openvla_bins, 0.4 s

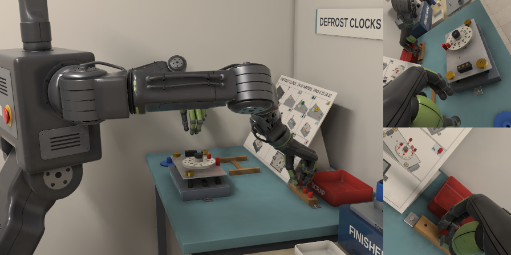R 300 148 1332, 8 96 28, 95 -16 28, 2, tips 15 38 124, 24 56 125, 6 55 124, -10 43 56, -22 42 51. L -4 5 1595, 3 97 24, -50 -19 84, 35, tips 15 -22 125, 24 -72 125, 7 -72 125, -10 -40 66, -21 -39 60. Base. Camera 514, -3 -97 -24

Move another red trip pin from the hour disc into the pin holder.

128 129 128 128 128 128 0 128 128 128 128 128 128 128 128 128 128 128 128 128 128 128 128 128 128 128 128 128 95 128 128 128 128 128 128 128 128 128 128 128 128 128 128 128 128 128 128
